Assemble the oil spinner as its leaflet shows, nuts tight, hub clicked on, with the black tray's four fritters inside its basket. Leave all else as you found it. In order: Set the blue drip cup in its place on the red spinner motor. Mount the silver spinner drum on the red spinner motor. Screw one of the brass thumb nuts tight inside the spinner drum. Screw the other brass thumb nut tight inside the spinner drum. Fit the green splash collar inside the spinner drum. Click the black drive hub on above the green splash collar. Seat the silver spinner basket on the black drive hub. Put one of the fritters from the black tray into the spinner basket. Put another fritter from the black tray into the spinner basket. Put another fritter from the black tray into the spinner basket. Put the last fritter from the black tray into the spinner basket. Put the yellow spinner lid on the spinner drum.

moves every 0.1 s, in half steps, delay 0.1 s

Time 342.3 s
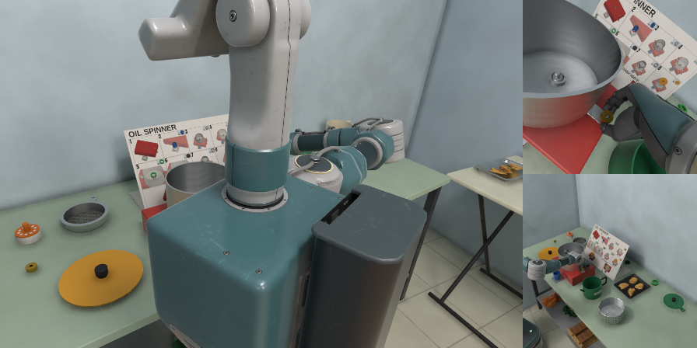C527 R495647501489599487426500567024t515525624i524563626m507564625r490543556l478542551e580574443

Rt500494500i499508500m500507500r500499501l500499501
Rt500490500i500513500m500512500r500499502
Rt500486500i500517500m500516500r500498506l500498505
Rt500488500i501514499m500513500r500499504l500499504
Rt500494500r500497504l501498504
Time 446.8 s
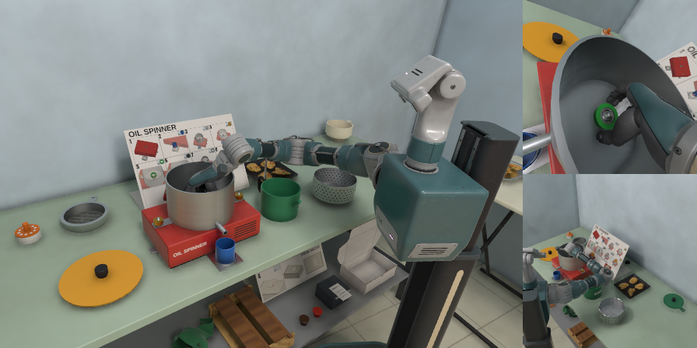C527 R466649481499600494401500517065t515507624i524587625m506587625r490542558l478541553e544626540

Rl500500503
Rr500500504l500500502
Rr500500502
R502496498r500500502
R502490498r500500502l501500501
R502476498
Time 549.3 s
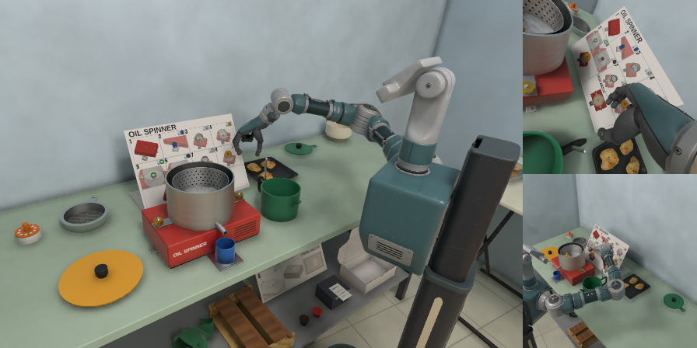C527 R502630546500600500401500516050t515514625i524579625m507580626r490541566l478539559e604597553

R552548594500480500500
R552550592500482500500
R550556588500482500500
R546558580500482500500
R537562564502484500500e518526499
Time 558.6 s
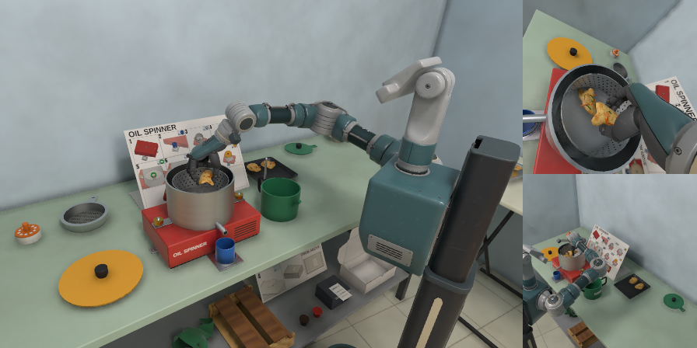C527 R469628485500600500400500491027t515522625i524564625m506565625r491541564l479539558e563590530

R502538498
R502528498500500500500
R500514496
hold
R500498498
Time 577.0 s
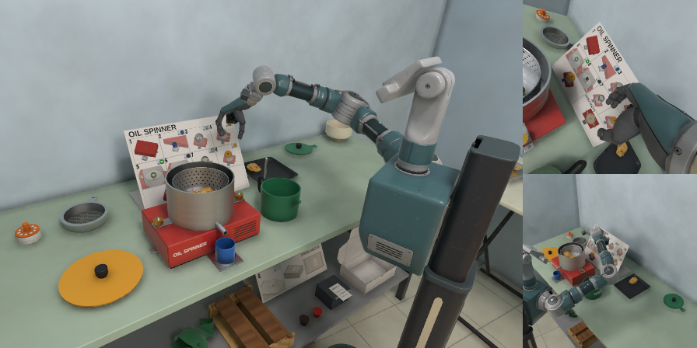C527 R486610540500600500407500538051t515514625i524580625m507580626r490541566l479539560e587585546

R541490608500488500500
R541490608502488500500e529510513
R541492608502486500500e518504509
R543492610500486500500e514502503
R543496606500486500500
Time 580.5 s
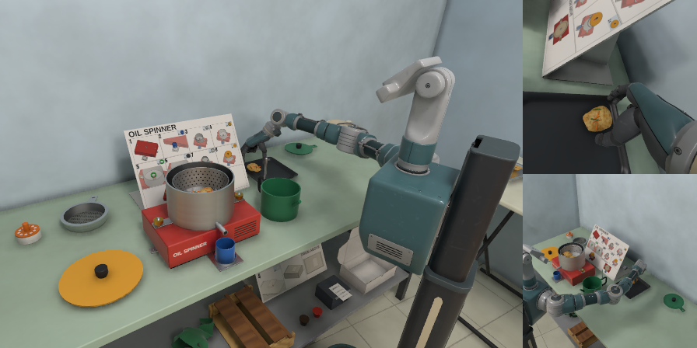C527 R506665598500600500400500499075t515502625i524592625m506592626r490541566l479539560e595616550

R502528496
R502520496
R502512496
hold
hold
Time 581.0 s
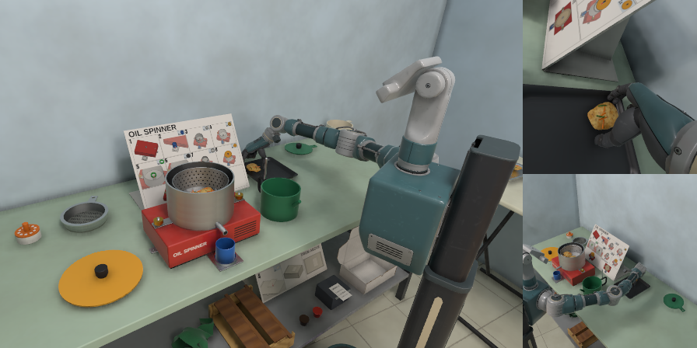C527 R506671598500600500400500499076t515501625i524592625m507592626r490541566l479539560e594619550

Rt500501500i500497500m500497500
Rt500507500i500491500m500492500
R500496498t500510500i500488500m500488500
Rt500510500i500488500m500488500
Rt500510500i500488500m500488500
R502498496t500509500i500493500m500493500
Rt500509500i500495500m500494500
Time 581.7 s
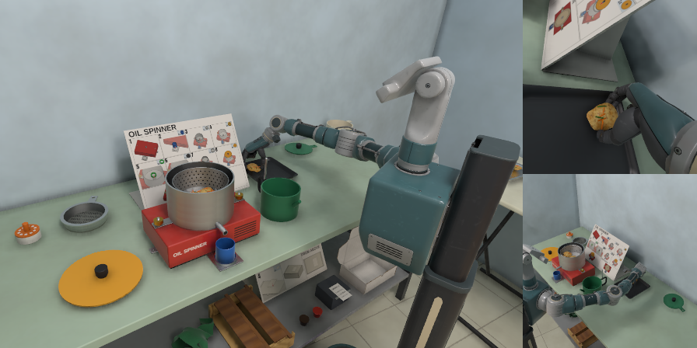C527 R506671598500600500400500499051t515512625i524578625m507578626r490541566l479539560e593619550

Rt500499500i500499500m500498500
Rt500503499i500495499m500495499r500500499l500501499
Rt501509498i499492499m500493498r500500497l500500497
Rt501513498i499492499m500493498
Ri499493499m500494498r500500497l501500497
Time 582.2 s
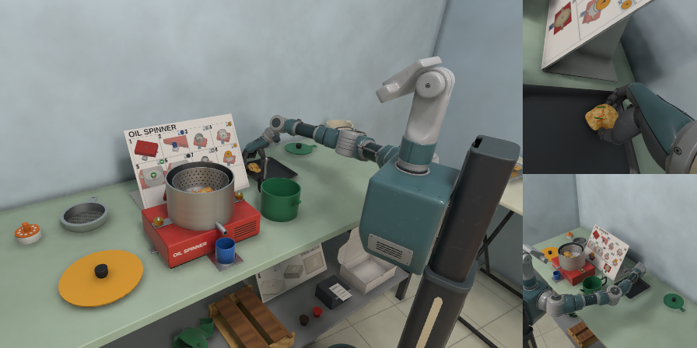C527 R506671598500600500400500499040t515516624i524571625m507571625r490541565l479539559e594619550

Rt501509499i500494499m500495499r500500497l501501497
Rt501508499i500494499
Ri500494499m499497500r499500497l500500498
Rt500505500i500495500r499500497l500500498
Rt500502500i500496500m500499501l500500498
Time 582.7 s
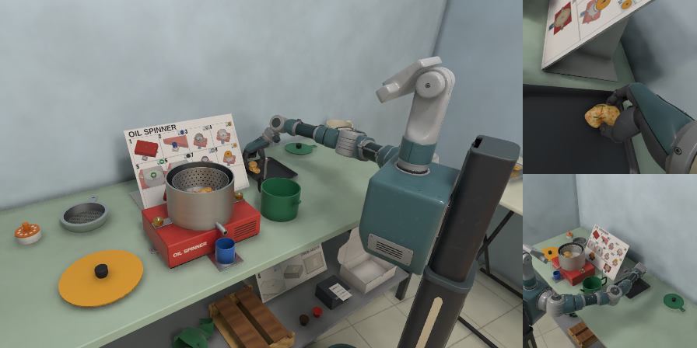C527 R506671598500600500400500499025t516525624i524566625m506564623r490540561l479540555e594619550

Rr500501498l500501499
Rt500502500m500499501r500502500l500501500
Rt500502500r500501502l500500502
Rt500501500r500500503
Ri500497500r500499503l501499503
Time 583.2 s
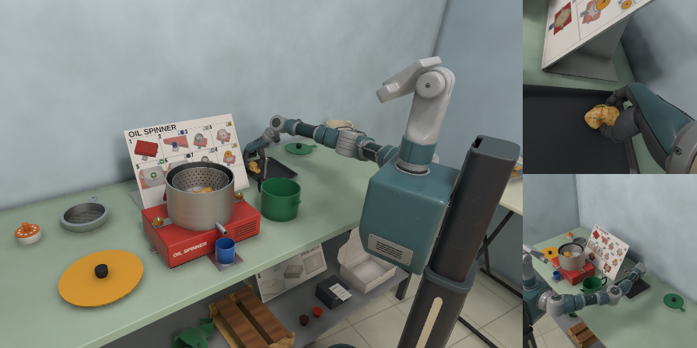C527 R506671598500600500400500499026t515523624i524565625m506563625r490542559l478540553e594619550

Rr500499503
Rl500500502
Rr500500502l500500502
hold
R502496496r500500501
R502484496
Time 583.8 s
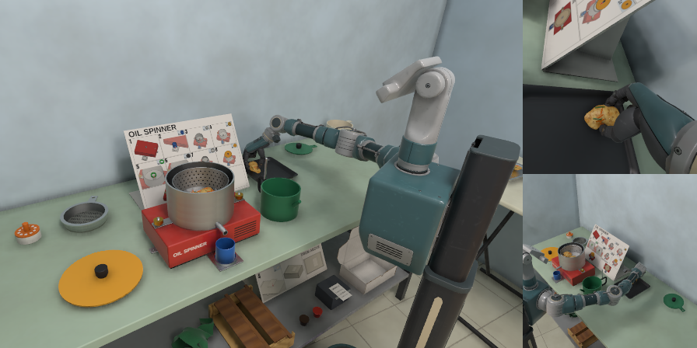C527 R506671598500600500400500499026t515522625i524564626m506563625r490541564l479539558e594619550

R502468496r500500501
R502448496l500500501e500474504
R502432496e500464504
R500412496
R500398494
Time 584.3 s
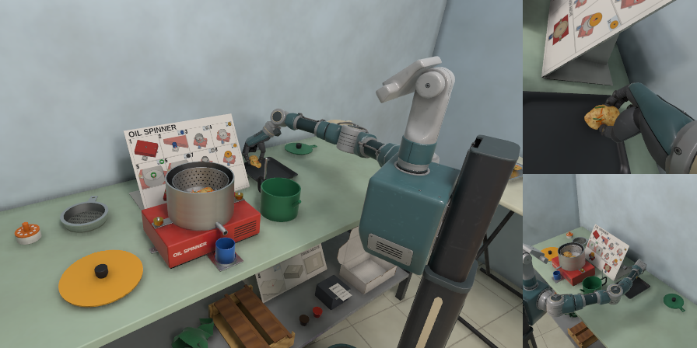C527 R506662598500600500400500499026t515522625i524564626m506563625r490541565l478539558e595614551

R500388492
R502384490500498500500
R501382488
R501384482500498498500e481440489
R499390466e494442490
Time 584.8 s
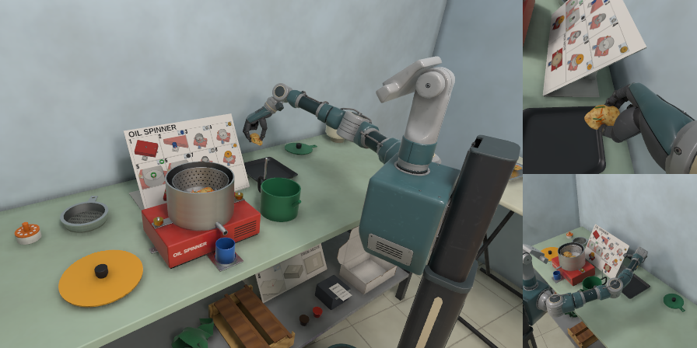C527 R506634597499600500400499499026t515522625i524564626m506563625r490541565l478539559e594602551

R498402448500498500500
R499436420500498500500
R497470396
R493492384500498500500
R489494380500498500500
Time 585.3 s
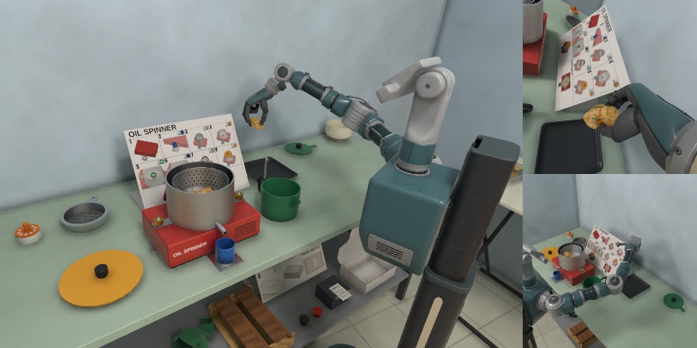C527 R505615582500600500400500497026t515522625i524564626m506563625r490541565l478539559e599594552

R483494381e514498501
R481492383498498500500e500494500
R477490385e490492496
R473492385500498500500e476490493
R469492385500498500500e468488489
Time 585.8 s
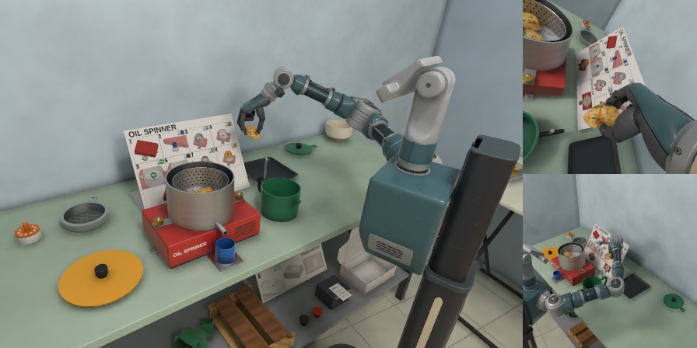C527 R501613553500600500400500496026t515522625i524564626m506563625r490541565l478539559e601593552

R467490385e459486486
R463490387498498500500e451486482
R459492390500496500500e443484476
R455492390
R453492392
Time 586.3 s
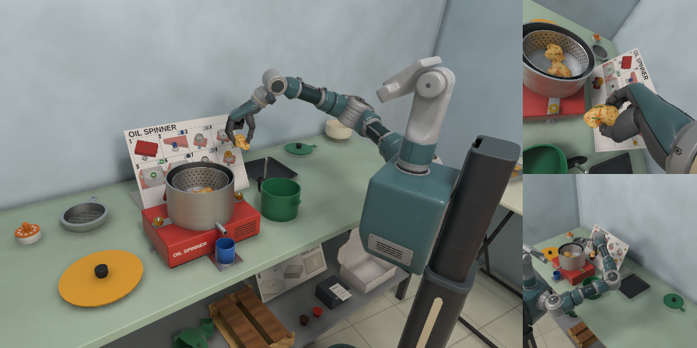C527 R492611525500600500400500494026t515522625i524564626m506563625r490541565l478539559e591589548

R449492394
R447492396500498500500
R444492398e428480447
R442496402e431480443
R448516414500498502500e442494450
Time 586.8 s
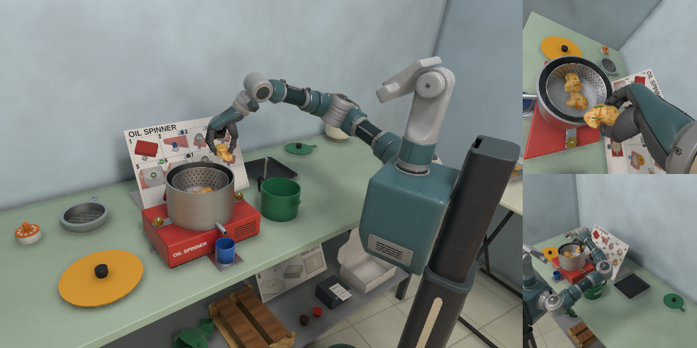C527 R479610499501600500400501493026t515522625i524564626m506563625r490541565l478539559e573585537

R459542432
R476560459
R489562482
R498552494
R502536498
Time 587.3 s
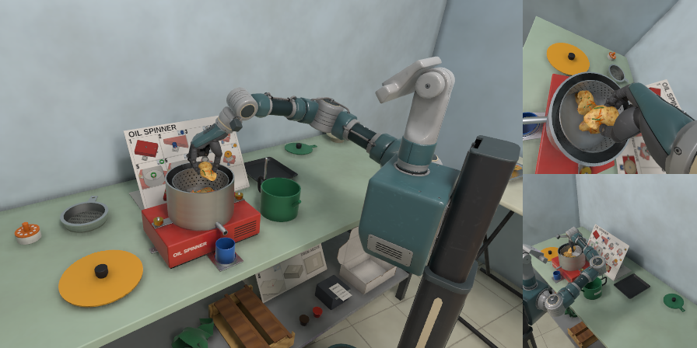C527 R469620485500600500400500492026t515522625i524564626m506563625r490541565l478539559e563588530

R502520498
hold
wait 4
R500500498
hold
hold
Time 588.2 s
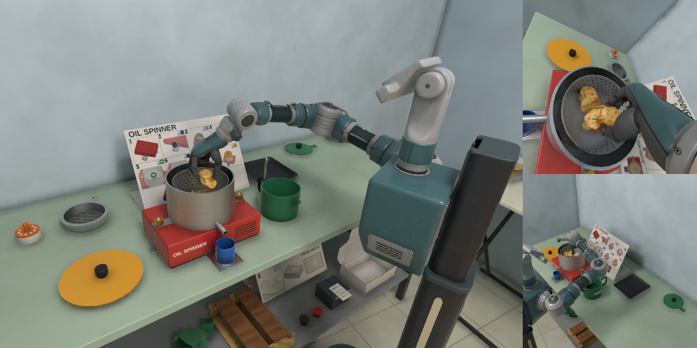C527 R469625485500600500400500492026t515522625i524564626m506563625r490541565l478539559e563590531

hold
R502510500
R504522502
R504532504
R502530502
R500526500
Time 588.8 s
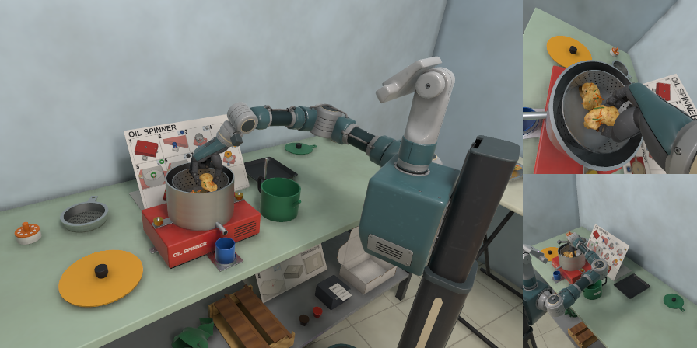C527 R470630486500600500400500492026t515522625i524564626m506563625r490541565l478539559e563593532

R500520498
hold
R502502496
hold
hold
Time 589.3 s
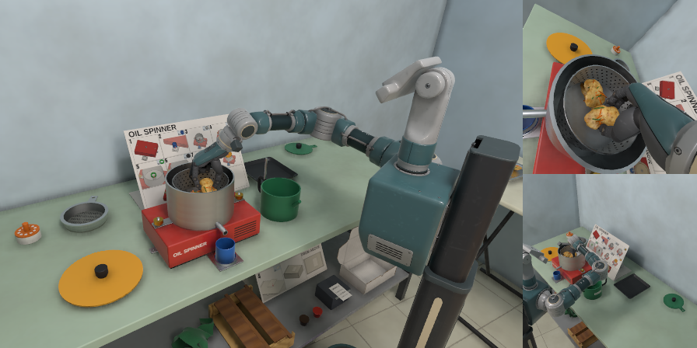C527 R470633486500600500400500492026t515522625i524564626m506563625r490541565l478539559e564595532

hold
Rt500501500i499500500m501502501
Rt500494500i500509500m501511501r500500501
Rt500487500i500519500m500521501l501500501
Rt501486500i500520500m500521500
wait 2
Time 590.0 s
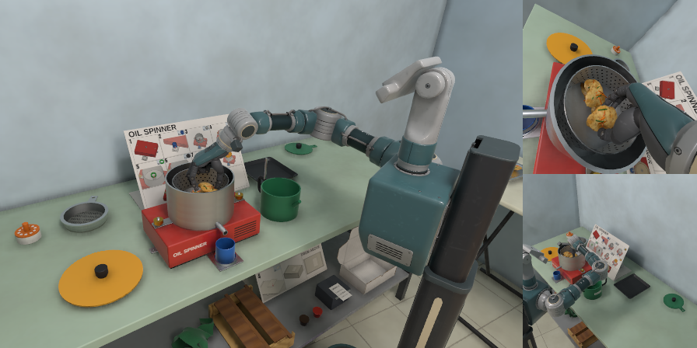C527 R470633486500600500400500492054t515511625i524580626m506581626r490541566l479539559e564595532

hold
hold
R500498498
R500496498
R500490498
R502480496e498486496
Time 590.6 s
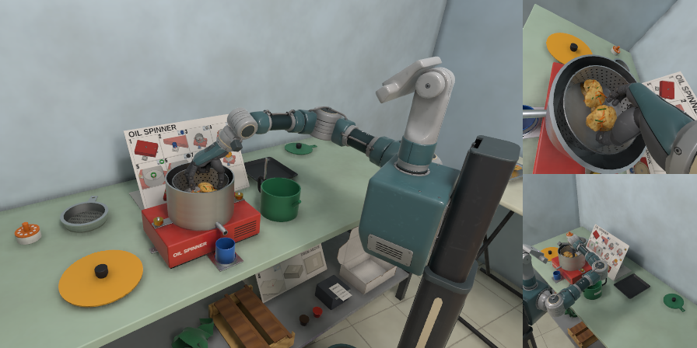C527 R470633486500600500400500492065t515506625i524586626m506586626r490541566l479539560e564595532

R502466496e498476494
R500454498500504500500
R496444498500512500500
R492434500500522500500
R488434499502526500500
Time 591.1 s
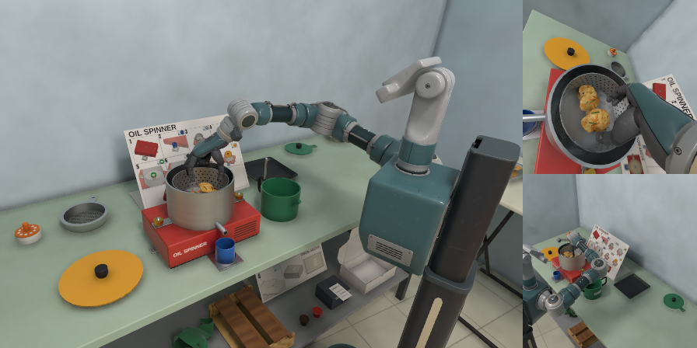C527 R470624486500600500400500495065t515506625i524586626m506586626r490541566l479539560e563589531

R484442499502526500500
R484454499500522500500
R488466501500516500500
R494480500500510500500
R498490498
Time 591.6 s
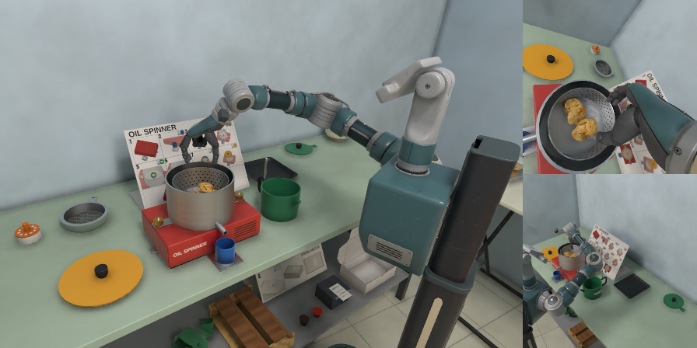C527 R466611486500600500401500515065t515506625i524586626m506586626r490541566l479539560e560581524

R500496498
hold
hold
hold
B500502500
B500510500
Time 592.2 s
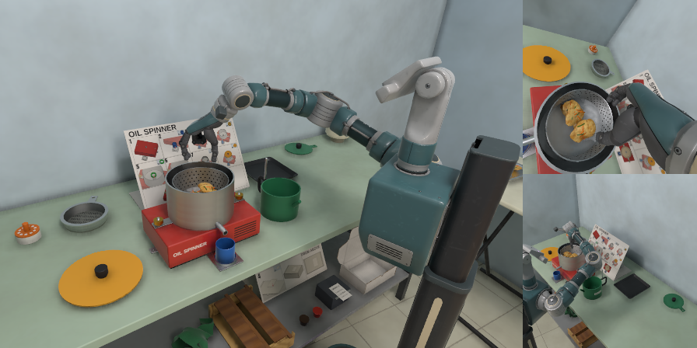C527 R466609487500600500401500517065t515506625i524586626m506586626r490541566l479539560e560580524

R500500496 B500521499
B500533499
B500544499
B501553499
B501559499
